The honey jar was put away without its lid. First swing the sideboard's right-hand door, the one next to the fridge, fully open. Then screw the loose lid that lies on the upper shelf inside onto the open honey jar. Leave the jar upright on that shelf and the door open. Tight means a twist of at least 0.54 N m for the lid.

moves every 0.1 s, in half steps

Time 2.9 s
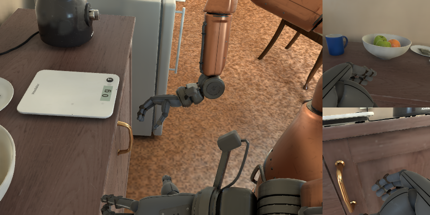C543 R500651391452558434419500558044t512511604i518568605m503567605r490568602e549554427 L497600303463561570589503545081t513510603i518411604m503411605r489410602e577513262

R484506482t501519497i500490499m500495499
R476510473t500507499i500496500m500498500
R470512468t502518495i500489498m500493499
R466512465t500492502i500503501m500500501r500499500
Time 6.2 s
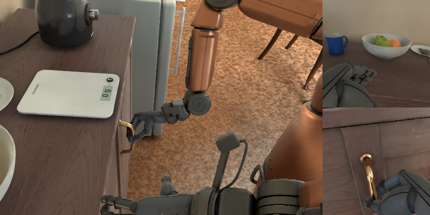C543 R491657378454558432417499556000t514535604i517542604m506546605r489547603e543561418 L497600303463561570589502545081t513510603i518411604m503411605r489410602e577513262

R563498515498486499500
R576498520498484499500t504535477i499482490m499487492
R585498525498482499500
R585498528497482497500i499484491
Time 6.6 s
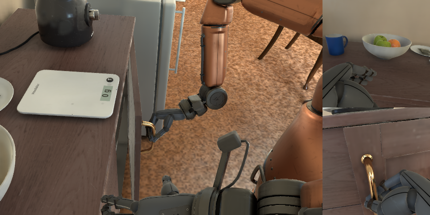C543 R507657380463558427410499544000t514535604i517541603m504546605r489546602e546560424 L497600303463561570590503544081t513510603i518411604m503411605r489410602e578513262

R581498530497482497500
R579498533498482499500i499485492
R578498534498482499500
R575498538498482499500
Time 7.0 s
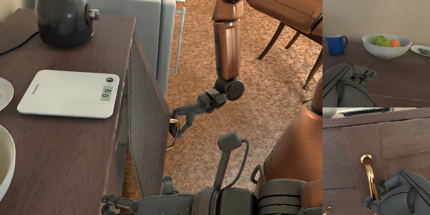C543 R524657385474558423405499532000t514535604i517541603m504546605r489546602e552560432 L497600303463561570590503545081t513510603i518411604m503411605r489410602e578513262

R572498538498482499500t504535477
R562498538498484499500
R550498533498486499500e517496517
R538498526498490499500
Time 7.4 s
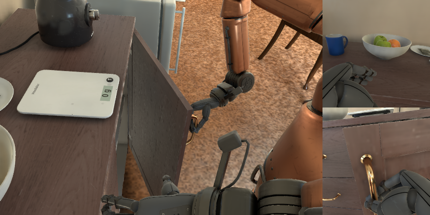C543 R537657391482558420402499521000t514534604i517541603m504546605r489546602e557560437 L497600303463561570589503545081t513510603i518411604m503411605r489410602e578513262

R525498520498492499500
R513498513r502489495
Rt503535477
Ri499486492
hold
Rt502527486i499490495m500491495r502492496
Rt500508497i499497499m500497499r501498499
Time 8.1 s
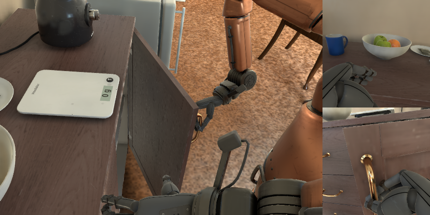C543 R540657393484558420402499518000t513534604i518541603m504546605r489546602e559560439 L497600303463561570589503545081t513510603i518411604m503411605r489410602e578513262

Rt500499500i500502500m500501500r500501500
Rt500497500i500503500m500503500r499504500
Rt500495500i500506500m500506500r499507500
Rt499488499i500516501m500512499r500513500
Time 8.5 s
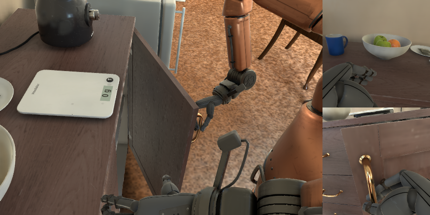C543 R540657393485558420402500519006t514529604i518545604m504550605r488551602e559560439 L497600303463561570589503545081t513510603i518411604m503411605r489410602e578513262

Rt499487499i500514501m500510500r501510500
Rt499491500i500510501m499507500
Rt500497501i500504501
hold
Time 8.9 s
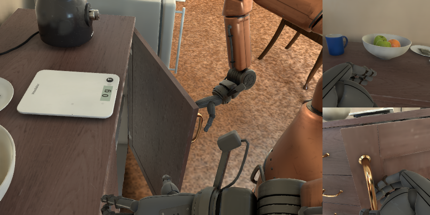C543 R540657393485557420402500519027t513519604i518558605m503559605r490559602e559559439 L497600303463561570589503545081t513510603i518411604m503411605r489410602e578513262

hold
Rt500501500
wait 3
R503492518
R507484539
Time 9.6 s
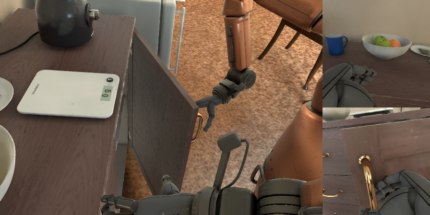C543 R540656394485557420402500518026t513520605i518558605m503559605r490559602e559559439 L497600303463561570589503545081t513510603i518411604m503411605r489410602e578513262

R509466556507498503500
R511450560516496505500
R508434545524494509500
R501424527528494513500
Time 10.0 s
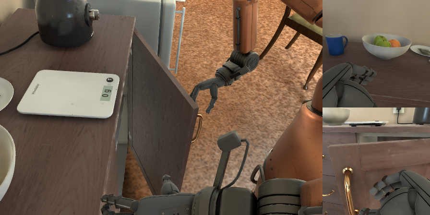C543 R542646406484565426401494516026t513520605i518558605m503559605r490559602e565545439 L497600303463561570589503545081t513510603i518411604m503411605r489410602e578513262

R496420515533492514500
R490420510534492515500
R479422506533492514500
R468424502533492514500
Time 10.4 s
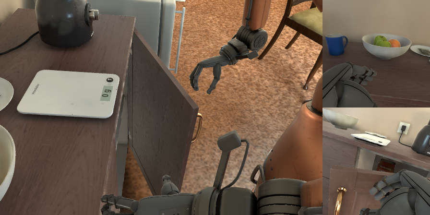C543 R539629409480580443402481507026t513520605i518558605m503559605r490559602e573524432 L497600303463561570589503545081t513510603i518411604m503411605r489410602e578513262

R457426499533492514500
R450436495533492514500
R432462489533492514500
R409488483534492515500
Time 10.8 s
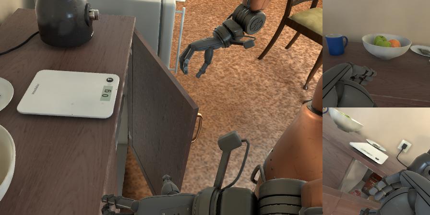C543 R527617409474589463405471495026t513520605i518558605m503559605r490559602e580511422 L497600303463561570589503545081t513510603i518411604m503411605r489410602e578513262

R395502480534492515500
R397508478533492514500e445514466
R404518479531494512500e435524463
R416534483527494511500
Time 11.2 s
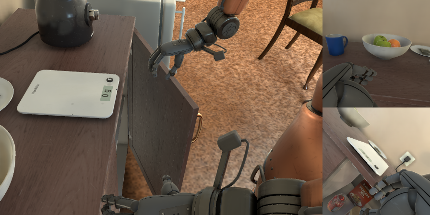C543 R505619405467593484408464481026t513520605i518558605m503559605r490559602e568514415 L497600303463561570589503545081t513510603i518411604m503411605r489410602e578513262

R446560490517496508500
R483580496
R500574500502500501500
R502550501
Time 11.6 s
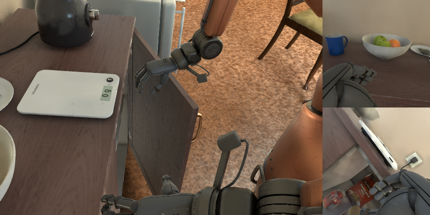C543 R498634404464593490410463477026t513520605i518558605m503559605r490559602e555527414 L497600303463561570589503545081t513510603i518411604m503411605r489410602e578513262

R502526501
hold
hold
hold
hold
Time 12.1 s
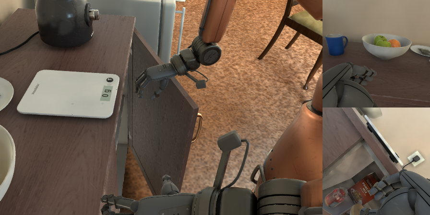C543 R498637404464593491410463477026t513520605i518558605m503559605r490559602e553530415 L497600303463561570589503545081t513510603i518411604m503411605r489410602e578513262

R511498506500504500500t500505500i500495500m500496500r500495500
R521498515500508500500
R532500524500514500500t500505500i500495500m500496500r500495500
R537500530500518500500t500501500i500499500m500501500r500497500
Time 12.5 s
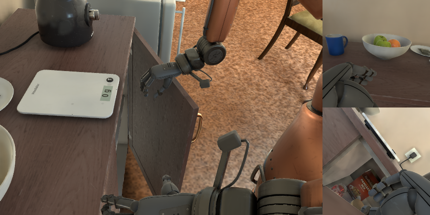C543 R502637407463593493409463482018t513524605i518554605m503555605r490555602e554529416 L497600303463561570590503545081t513510603i518411604m503411605r489410602e578513262

R542500537500524500500t500509498i500495499m500498500
R549500542500530500500t501517494i499490497m500495499
R553498548500534500500t502521492i499487496m500493498
R556498555500534500500t500495502i500503501m500499501
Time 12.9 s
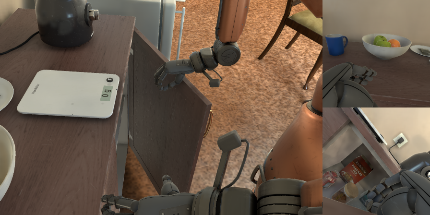C543 R512637416463593501407463502000t514538601i517546603m503551604r490553602e557528418 L497600303463561570590503545081t513510603i518411604m503411605r489410602e578513262

R558500562500536500500t499486504m500501501
R560500566500536500500t499483504
R560500569500536500500t499488502
R557500569500536500500
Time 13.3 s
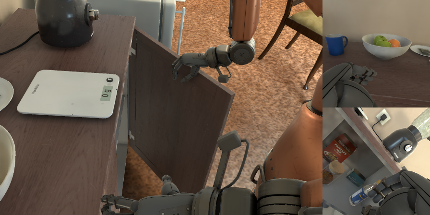C543 R525637430464593510411463527016t513523605i517552605m503552605r490553602e560529424 L497600303463561570590503545081t513510603i518411604m503411605r489410602e578513262

R551498570500538500500t500501500
R544498569501538498500t500504500
R541500570501536498500t500505499
R541500574502536501500
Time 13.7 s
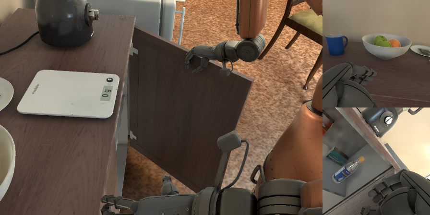C543 R535637446469593520422463550015t513524605i518552605m503552605r490553602e564529427 L497600303463561570589503545081t513510603i518411604m503411605r489410602e578513262

R540500578502536501500
R540500581500536500500
R540498584500532500500
R540498584500528500500
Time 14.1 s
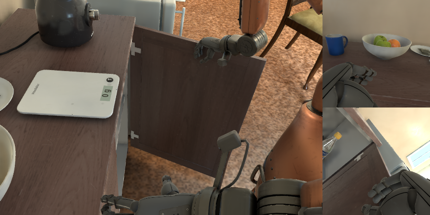C543 R544637463475593528437462568014t513526604i518552605m503552605r490553602e567529431 L497600303463561570590503545081t513510603i518411604m503411605r489410602e578513262

R539498585500522500500
R538500587500516500500
R536500589500512500500
R534500589500508500500
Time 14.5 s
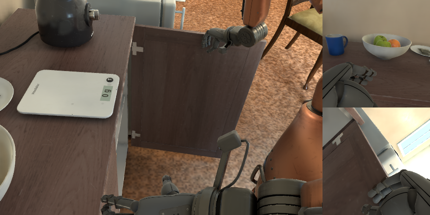C543 R553637483479593531447462576014t513526604i518552605m503552605r490553602e572530436 L497600303463561570590503545081t513510603i518411604m503411605r489410602e578513262

R531498589
R529498588
R526498583500498500500
R519498575500496500500
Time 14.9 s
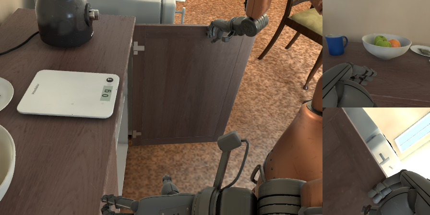C543 R559637501479593531448463577014t513526604i518552605m503552605r490553602e578534442 L497600303463561570590503545081t513510603i518411604m503411605r489410602e578513262

R515500564500496500500
R513500551500496500500
R508498538e504516511
R507498526500498500500
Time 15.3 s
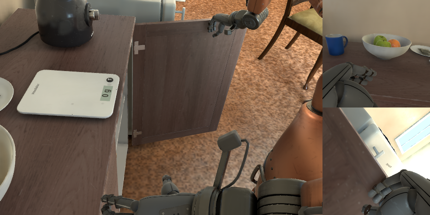C543 R562637513478593530446463575014t513526604i518552605m503552605r490553602e581538446 L497600303463561570590503545081t513510603i518411604m503411605r489410602e578513262

R503498513
hold
hold
R505500481t500488500i500512500m500513500r500510500
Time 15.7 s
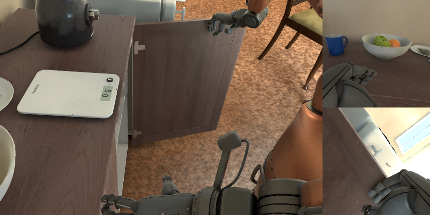C543 R562637515478593530445463575014t513526604i518552605m503552605r490553602e581538446 L497600303463561570589503545081t513510603i518411604m503411605r489410602e577513262

R510500456t500476500i500524500m500522500r500524500
R504504428497498503500t500469500i500531500m500529501r500527501
R490512410491496505500m500522500r500519500
R471520405485496509500t500486499i500512499m500514499r500513499
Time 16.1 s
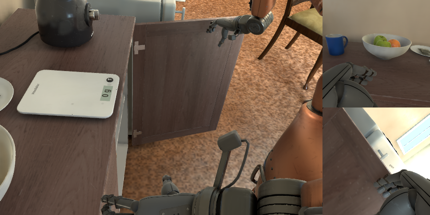C543 R562638501476593527445464575070t513498605i518583606m503580606r489579603e580535444 L497600303463561570589503545081t513510603i518411604m503411605r489410602e577513262

R453524408480496512500r500507499
R444528411477494512500
R441528414477494512500
R441528414479494514500r500501500
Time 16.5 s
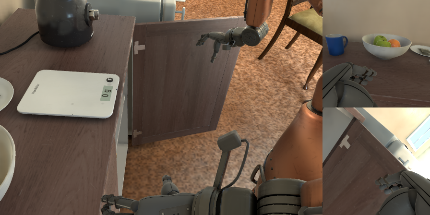C543 R551644481467594511445471578080t513493604i518586605m503585605r489585602e576535442 L497600303463561570589503545081t513510603i518411604m503411605r489410602e577513262

R442528412479494514500
R441530411477494512500
R441530414477494512500
R441528414479494514500
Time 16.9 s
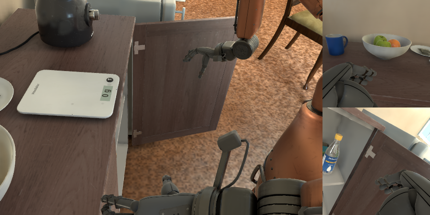C543 R537650461457590495444478580080t513493604i518586605m503585605r489586602e570540441 L497600303463561570589503545081t513510603i518411604m503411605r489410602e577513262

R441528414479494514500
R441530414479494514500
R440530413479494514500
R441528414479494514500
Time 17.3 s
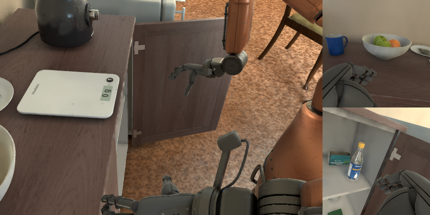C543 R524657442449583479442486580080t513493604i518586605m503585605r489586602e563548440 L497600303463561570589503545081t513510603i518411604m503411605r489410602e577513262

R441528414477494512500
R442530412477494512500e464546481
R440530413479494514500
R440530413479494514500
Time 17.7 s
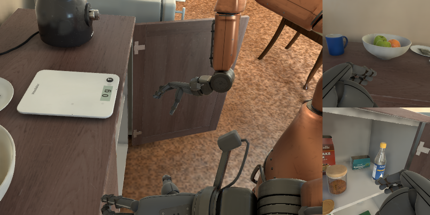C543 R511663422443573463440493579080t513493604i518586605m503585605r489586602e556559436 L497600303463561570589503545081t513510603i518411604m503411605r489410602e577513262

R440530415480494512500
R435532419481496511500
R427534428484496510500
R416534445489498507500
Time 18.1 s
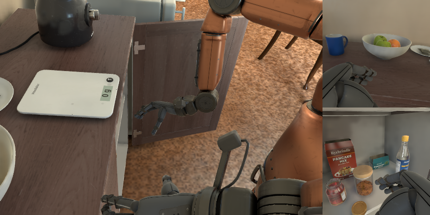C543 R496669404439562451437499578080t513493604i518586605m503585605r489586602e549572430 L497600303463561570589503545081t513510603i518411604m503411605r489410602e577513262

R406534460
R401534469
R408530477500500500500
R429524483
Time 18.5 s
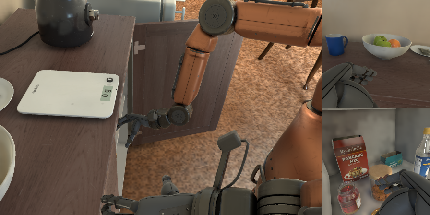C543 R475677397438560450437500578080t513493604i518586605m503585605r489586602e544582420 L497600303463561570589503545081t513510603i518411604m503411605r489410602e577513262

R452516489
R477508494
hold
R500498500
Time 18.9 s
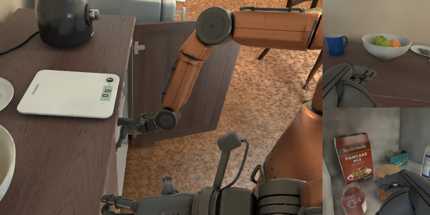C543 R469679395438560450437500578080t513493604i518586605m503585605r489586602e543585417 L497600303463561570589503545081t513510603i518411604m503411605r489410602e577513262

hold
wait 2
R502504501 L500504500
R502516501e498516499 L500516500e502516501
R500528500e498528499 L500528500e504530501
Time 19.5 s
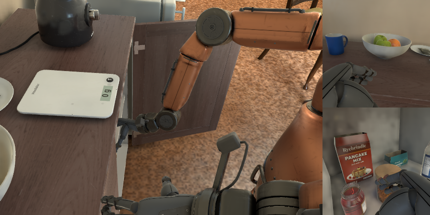C543 R469681396438560450437500578080t513493604i518586605m503585605r489586602e542587417 L497601303463561570589503545081t513510603i518411604m503411605r489410602e577514262

R500530500e500530500 L502530501e506532499
R500518500 L503518500e503520500
L501506498
R500500500
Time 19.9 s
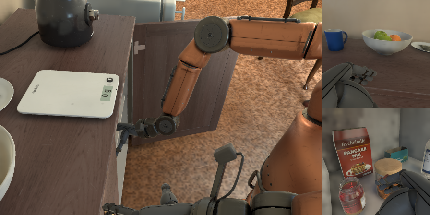C543 R469685395438560450437500578080t513493604i518586605m503585605r489586602e542591417 L497606303463561570590503545081t513510603i518411604m503411605r489410602e578519262

hold
hold
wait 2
Rt500499500i499501499m500488499r500495500
Rt500498500i497502499m501466489r500474497
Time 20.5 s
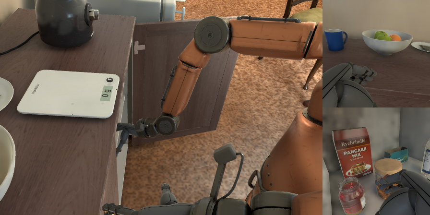C543 R469685395438560450437500578079t513493604i517585605m503584605r489585602e542591417 L497606303463561570589503545081t513510603i518411604m503411605r489410602e578519262

Rt500497499i496503498m502454469r501454480
Ri496505498m502464463r502454459
Rm501482471r503472457
hold
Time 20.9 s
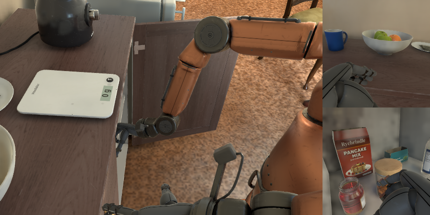C543 R469685395438560450437500578059t513490603i513588604m505538570r491534567e542591417 L497606303463561570589503545081t513510603i518411604m503411605r489410602e578519262

Rm500498494
Rm500500496r500500497
R493500499501498498500t500507501i500495501
R481500498503498497500
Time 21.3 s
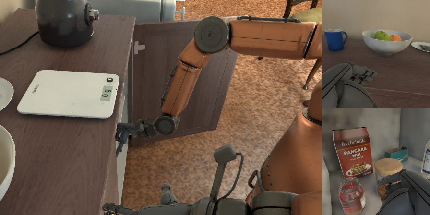C543 R468685395439561450437500577059t512491603i513588604m505536563r492533556e542591416 L497606303463561570589503545081t513510603i518411604m503411605r489410602e578519262

R467500494505496494500t500506501i500496501m500500499
R448500491509494489500t500505501i500495501
R436500490513494487500t500501500i500497500
R435500488513494487500i500498500
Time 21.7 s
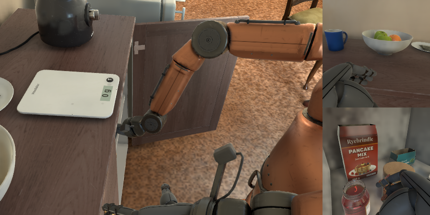C543 R458686394445568452434500575048t513498605i513582605m505536562r492533556e539592410 L497606303463561570589503545081t513510603i518411604m503411605r489410602e578519262

R444500490509494489500t500499500
R457498493506496492500
R473498496505498494500
hold
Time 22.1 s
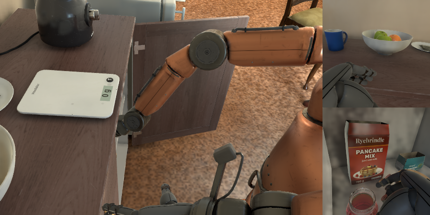C543 R448686393451574454431500573049t513497605i513582605m505536562r492533556e537594402 L497606303463561570589503545081t513510603i518411604m503411605r489410602e578519262

R498500499
hold
hold
R488504498
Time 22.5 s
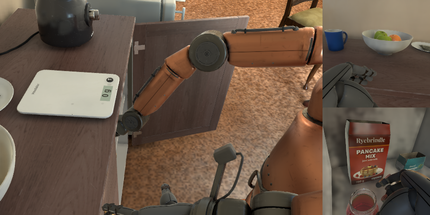C543 R448686392451574454431500573049t513497605i513582605m505536562r492533556e537595402 L497606303463561570589503545081t513510603i518411604m503411605r489410602e578519262

R478510495
R475520495
R480526496
R488524498
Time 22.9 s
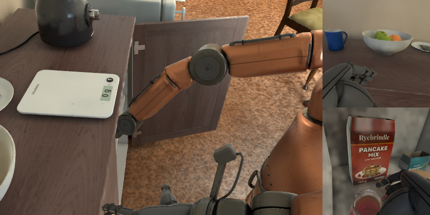C543 R443690391452574454431500573049t513497605i513582605m505536562r492533556e539604397 L497606303463561570589503545081t513510603i518411604m503411605r489410602e578519262

R494518501
R497510500
R500504500
hold
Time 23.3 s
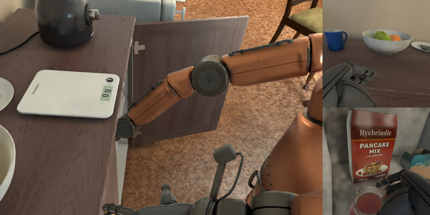C543 R443693391452574454431500573049t513497605i513582605m505536562r492533556e540609395 L497606303463561570589503545081t513510603i518411604m503411605r489410602e578519262

hold
Rt500512500i500487500
hold
Rt500511500i500488500
Rt500509500i500488500
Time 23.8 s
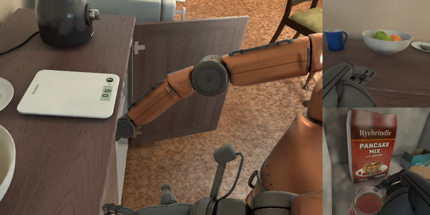C543 R443693391451574454431500573033t513508605i513571605m505536562r492533556e540609395 L497606303463561570589503545081t513510603i518411604m503411605r489410602e578519262

Rt500510500i500501500
Rt501509499i501489499m500500499r500500499
Rt501521497i502478496m500500497r500500497
Rt502528493i503466491
Rm500500497
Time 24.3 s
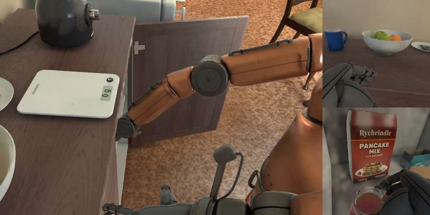C543 R443693391451574454431500573030t513510605i512569605m505536560r492533554e540609395 L497606303463561570589503545081t513510603i518411604m503411605r489410602e578519262

Rt503531492i505466491m500500497r500500498
Rt503532492i506468491r500500498
Ri505469491m500500497r500500498
hold
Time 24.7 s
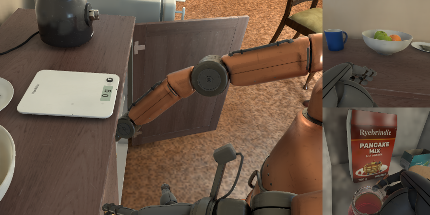C543 R443693391452574454431500573030t513510605i516567606m505536557r492533551e540609395 L497606303463561570589503545081t513510603i518411604m503411605r489410602e578519262

Ri501468490m500500497r500500498
R500498500
R507490501
R516482500t502533491m500501498r500501498
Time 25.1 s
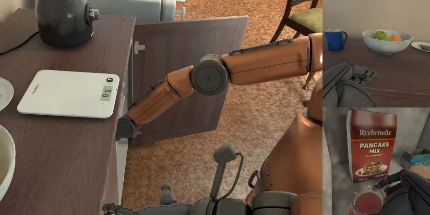C543 R443693391452574454431500573029t512510605i516567606m505537554r492533550e540607396 L497606303463561570589503545081t513510603i518411604m503411605r489410602e578519262

R528484500
R540492499t506532491
R544494500
R542494498t509532492r500501499
